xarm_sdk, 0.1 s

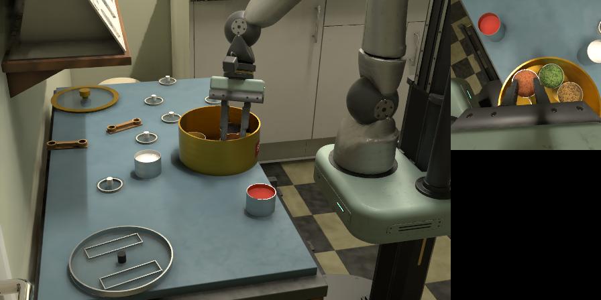R 381 55 913, 16 38 -91, 93 -38 0, 29. Base. Camera 638 1080 1452, -20 -86 -48, -98 22 2
arm.set_servo_cartesian([380.9, 55.5, 912.8, 180.0, -24.2, 67.7])
arm.set_gripper_position(226)
base.move(0.0, 0.0, 0.0)

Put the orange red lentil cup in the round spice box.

arm.set_servo_cartesian([380.9, 55.5, 897.8, 179.9, -24.2, 67.7])
arm.set_gripper_position(250)
